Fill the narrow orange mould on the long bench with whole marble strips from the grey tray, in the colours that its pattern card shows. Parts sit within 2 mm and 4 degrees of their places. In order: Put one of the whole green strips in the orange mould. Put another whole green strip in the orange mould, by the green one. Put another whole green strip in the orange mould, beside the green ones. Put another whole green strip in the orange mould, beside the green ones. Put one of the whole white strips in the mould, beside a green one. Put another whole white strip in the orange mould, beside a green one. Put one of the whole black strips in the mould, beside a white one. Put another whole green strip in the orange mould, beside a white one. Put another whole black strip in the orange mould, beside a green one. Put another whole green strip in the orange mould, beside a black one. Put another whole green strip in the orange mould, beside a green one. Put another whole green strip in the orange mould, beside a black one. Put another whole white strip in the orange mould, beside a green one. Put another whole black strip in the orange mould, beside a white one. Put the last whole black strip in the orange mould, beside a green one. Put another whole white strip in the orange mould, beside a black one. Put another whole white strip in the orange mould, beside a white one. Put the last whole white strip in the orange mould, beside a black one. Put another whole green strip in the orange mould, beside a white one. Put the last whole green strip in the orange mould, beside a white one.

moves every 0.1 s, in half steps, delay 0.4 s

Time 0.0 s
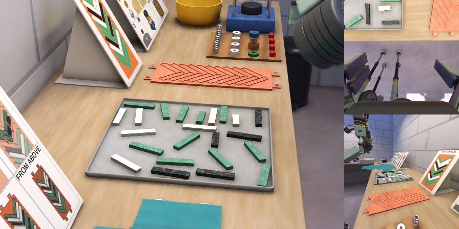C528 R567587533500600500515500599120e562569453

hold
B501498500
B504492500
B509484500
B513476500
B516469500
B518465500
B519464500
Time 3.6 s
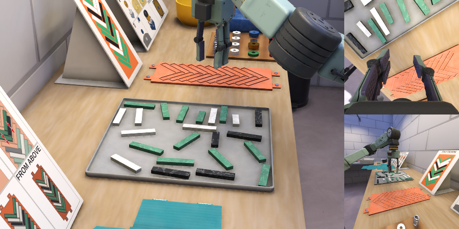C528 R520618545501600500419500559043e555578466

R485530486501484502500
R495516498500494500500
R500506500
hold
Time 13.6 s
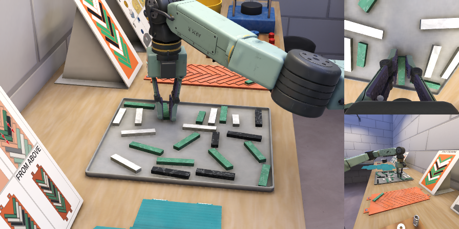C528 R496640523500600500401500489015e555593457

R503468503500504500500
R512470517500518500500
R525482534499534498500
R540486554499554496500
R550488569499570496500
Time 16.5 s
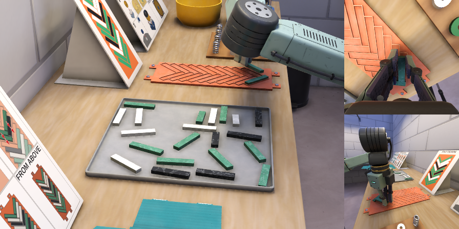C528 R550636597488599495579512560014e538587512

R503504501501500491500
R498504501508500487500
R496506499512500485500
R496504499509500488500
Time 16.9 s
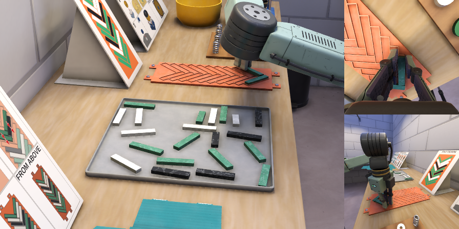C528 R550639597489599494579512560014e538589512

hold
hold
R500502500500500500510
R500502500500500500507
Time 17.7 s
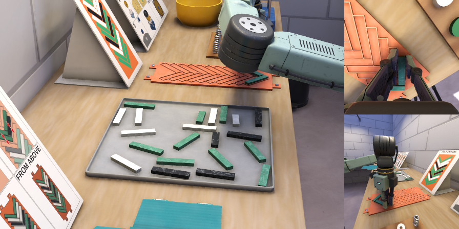C528 R549640597500600501580499560016e536594508

R499476496500498500500
R489476476500486500500
R479480448500472500500
R469480418500456500500
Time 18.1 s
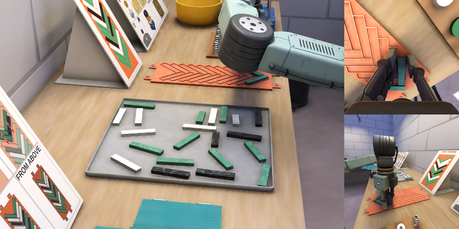C528 R549640597500600500580500560022e536594508

R460482398500444500500
R454484383500434500500
R455488378497432499500
R452492375497432499500
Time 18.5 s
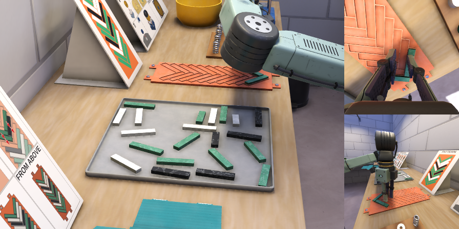C528 R546635589500600501570500571022e537592502

R451494373499430498500
R451498373499430498500e564494399
R452502377498432501500
R451506373498430501500
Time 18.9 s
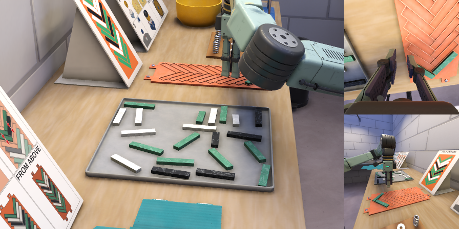C528 R536631563500600501528500596022e544590478

R451508375499430498500
R452512377497432499500
R453514379498432501500
R461516401498446501500
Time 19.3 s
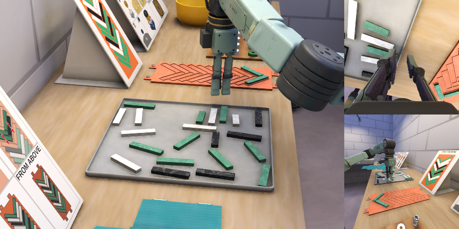C528 R525631535500600501475499597022e557589456

R473518429498462501500
R485516463498480501500
R494512489
hold
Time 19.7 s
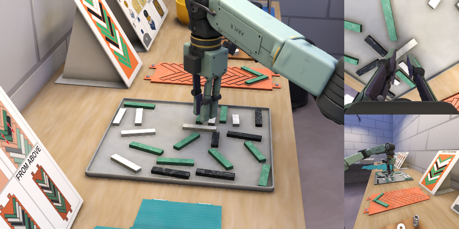C528 R515634509500600501431500572022e571591442

R501502502500500500500
hold
hold
R498508501
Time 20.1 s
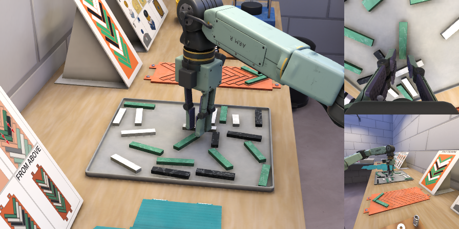C528 R512637502500600500422500563022e575592439

R498518501
R500518500498502501500
R500512500
hold
hold
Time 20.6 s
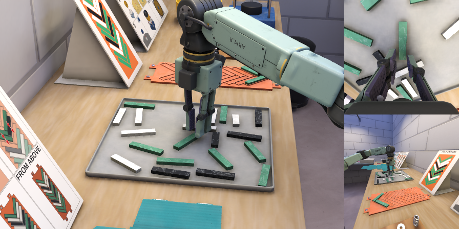C528 R512638502500600500422500563022e575592439

R500500500500500500479
hold
hold
hold
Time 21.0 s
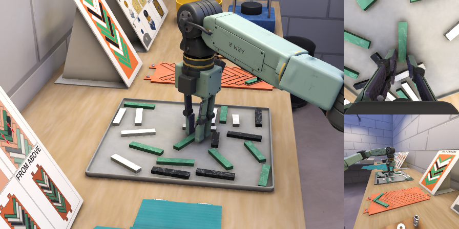C528 R512641502500600499422500563022e575594438

hold
hold
hold
hold
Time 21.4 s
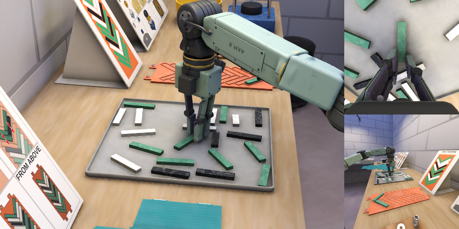C528 R512641502500600499422500563015e575594438

R500482500
R501466502500496500500
R507470514500484500500
R513484529499466498500
R519490546499446498500
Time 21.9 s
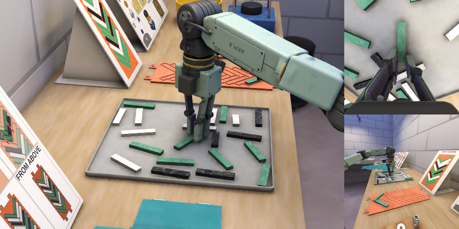C528 R512640502500600500422500563014e575594438

R525488559501430497500e492456526
R530488568501422497500e488462527
R531490570501416496500e477484525
R532494572502414495500e471494527
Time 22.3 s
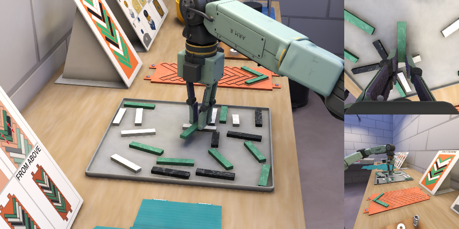C528 R514635507501600499412501547014e574589440

R532494573503414497500e475496524
R532494572504414499500e472506523
R532496572503414497500e471504525
R530500574505412496500e468508528
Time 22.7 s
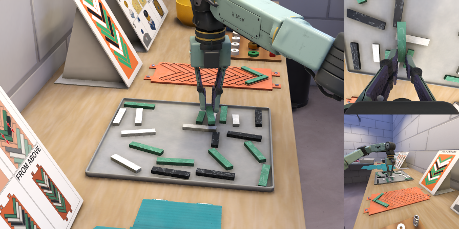C528 R521632522503600501401503489014e571582446

R530500574504412499500e464516530
R532502572504414499500e467508533
R531504570506416500500e468506537
R532506573504412501500e462510543
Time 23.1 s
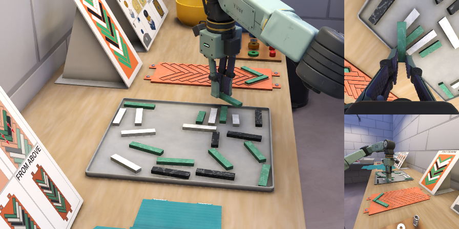C528 R528632537503600505428506431014e564582452

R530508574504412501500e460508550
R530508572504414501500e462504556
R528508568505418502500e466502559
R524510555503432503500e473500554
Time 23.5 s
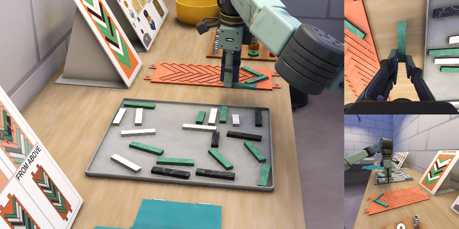C528 R535632553499600509484508402014e557583460

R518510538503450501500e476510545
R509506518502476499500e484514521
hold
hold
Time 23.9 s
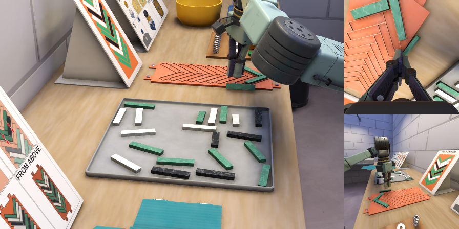C528 R541634569492599508545511411000e549584472

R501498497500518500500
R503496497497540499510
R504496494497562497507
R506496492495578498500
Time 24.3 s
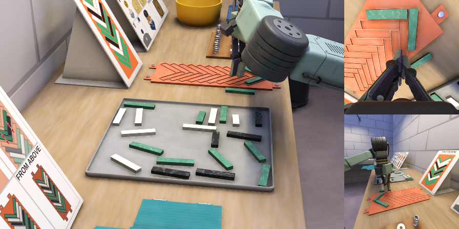C528 R543635572490599508559512420000e545586478

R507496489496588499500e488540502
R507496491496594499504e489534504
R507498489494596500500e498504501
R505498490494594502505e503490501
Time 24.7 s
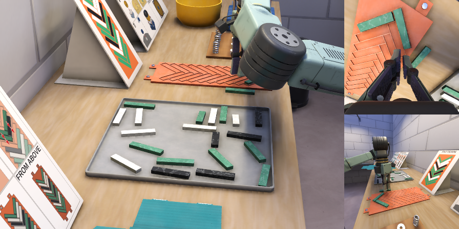C528 R544634571495599509527510404004e544589477

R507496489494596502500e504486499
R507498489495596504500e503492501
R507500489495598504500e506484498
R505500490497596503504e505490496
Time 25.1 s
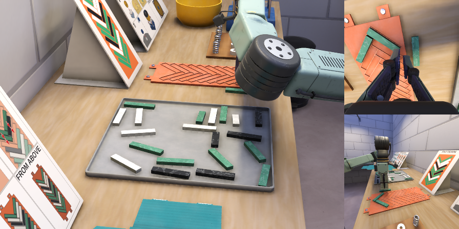C528 R545634569500600506458506409007e543594477

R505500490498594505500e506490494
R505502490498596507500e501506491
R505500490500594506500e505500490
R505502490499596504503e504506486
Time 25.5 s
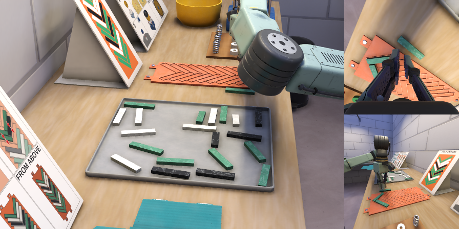C528 R546633567501600502408502461010e543592477

R507502489499596504500e506504481
R507504489501594504500e506510481
R505504490504594505500e509508478
R506504492505596502504e508512476
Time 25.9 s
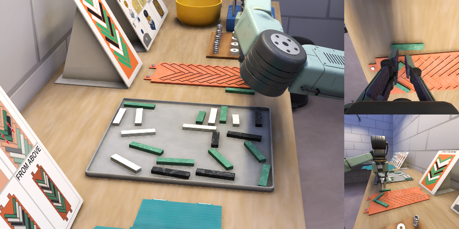C528 R547634564498600502405497532014e544591475

R506504492505596502500e501530485
R507506491505592502500e504524482
R506506492503576501500e505510485
R504504492503554501500e502514493
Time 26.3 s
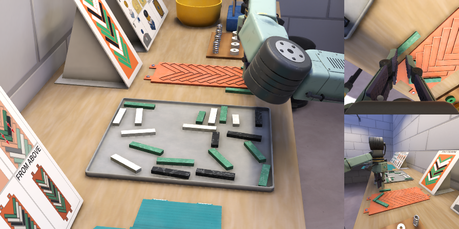C528 R549634562497600506450493586017e546593471

R501508497502528499500
R500510500500508500500
hold
R500500500500500500500
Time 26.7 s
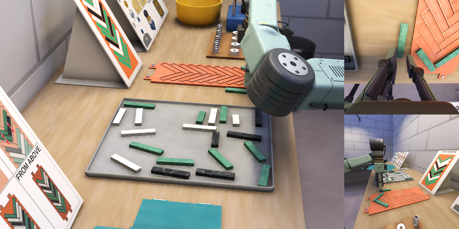C528 R550635560501599510510490599020e547597467

R500500500
hold
R500502500
R501508497500502500500
R501516497500504500500
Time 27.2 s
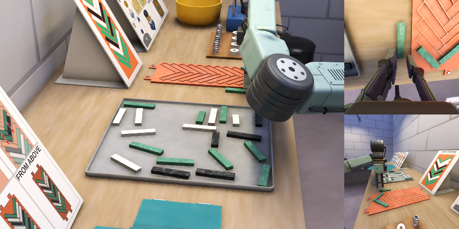C528 R550637560502599511518489598020e547600467

R500518500
R500516500
R500512500
R500508500
R501504502
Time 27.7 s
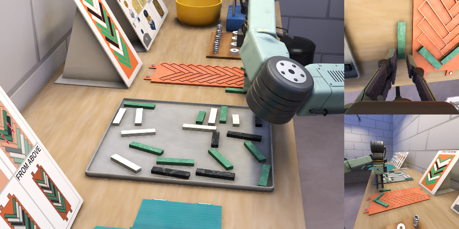C528 R550639560502599511519489598020e547601466

hold
R500500500
R500500500500500500480
hold
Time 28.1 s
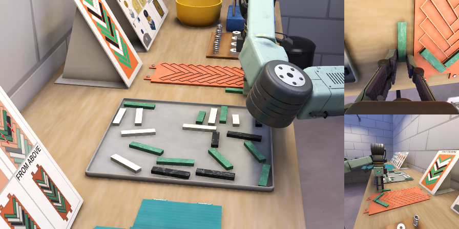C528 R550641560502599510519489598020e546603466

R500500500
hold
hold
hold
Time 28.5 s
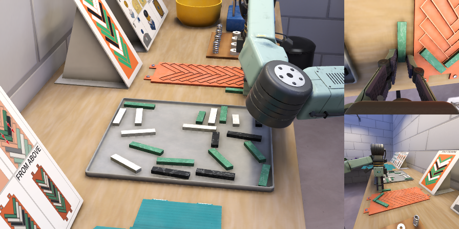C528 R550642560502599511519489598019e546603466

hold
hold
R500488500
R500476500
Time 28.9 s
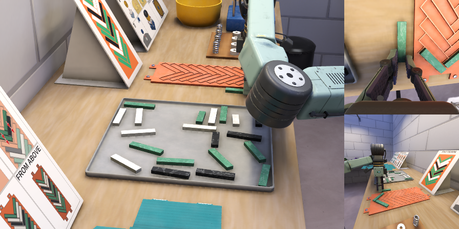C528 R550642560502599511519489598015e546603466

R500470500
R500470500500498500500
R499480503498484501500
R497492503497466499500
R496496506497444499500
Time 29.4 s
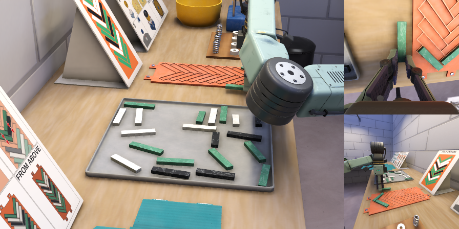C528 R550638560502599511519489598015e546601466

R494496506496428499500
R494494508496420499500
R494496508497414497500
R494496508497410497500e509458514
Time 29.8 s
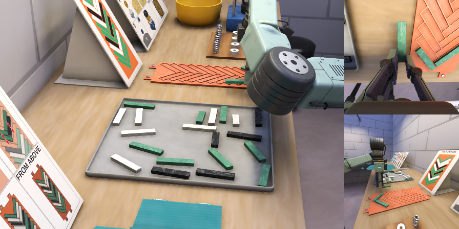C528 R550635561500600509501490600015e547597467

R494496508497412497500e498482518
R495498510499414496500e493494517
R495498510499412496500e491498518
R494498508498412494500e496490514
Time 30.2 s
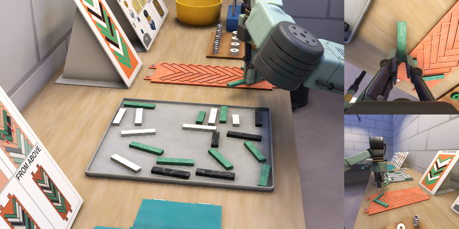C528 R549634562497600505442494581015e549586469

R494498508500412494500e495500510
R495498510501412496500e496500508
R493500511503412497500e493510509
R493500511503412497500e497502503
